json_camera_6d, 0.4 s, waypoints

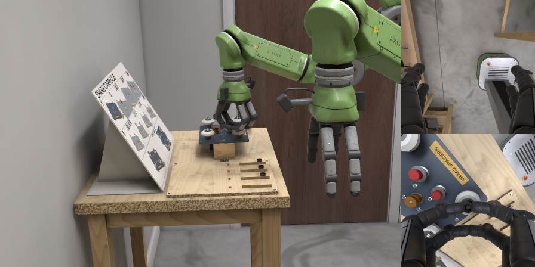R 99 -6 1462, 5 95 30, 76 16 -63, 7, tips 18 -11 130, 18 12 130, -18 6 127, -18 -5 127. L 219 63 858, 5 95 30, 1 -30 95, 126, tips 18 74 147, 18 -74 147, -18 -74 147, -18 74 147. Base. Camera 1336, -5 -95 -30
{"right": {"position": [0.099, -0.006, 1.462], "rotation": [0.649, -0.257, 0.716, 0.759, 0.155, -0.632], "gripper": 0.007, "thumb": [0.018, -0.011, 0.130], "index": [0.018, 0.012, 0.130], "middle": [-0.018, 0.006, 0.127], "ring": [-0.018, -0.005, 0.127]}, "left": {"position": [0.219, 0.063, 0.858], "rotation": [-0.999, 0.046, 0.021, 0.007, -0.298, 0.955], "gripper": 0.126, "thumb": [0.018, 0.074, 0.147], "index": [0.018, -0.074, 0.147], "middle": [-0.018, -0.074, 0.147], "ring": [-0.018, 0.074, 0.147]}, "base": [0.000, 0.000, 0.000]}

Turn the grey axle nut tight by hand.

{"right": {"position": [0.092, -0.011, 1.476], "rotation": [0.998, -0.034, -0.058, -0.045, 0.297, -0.954], "gripper": 0.000, "thumb": [0.018, -0.007, 0.127], "index": [0.018, 0.003, 0.125], "middle": [-0.018, 0.003, 0.126], "ring": [-0.018, -0.002, 0.125]}, "left": {"position": [0.219, 0.063, 0.858], "rotation": [-0.999, 0.045, 0.021, 0.007, -0.298, 0.955], "gripper": 0.126, "thumb": [0.018, 0.074, 0.147], "index": [0.018, -0.074, 0.147], "middle": [-0.018, -0.074, 0.147], "ring": [-0.018, 0.074, 0.147]}, "base": [0.000, 0.000, 0.000]}
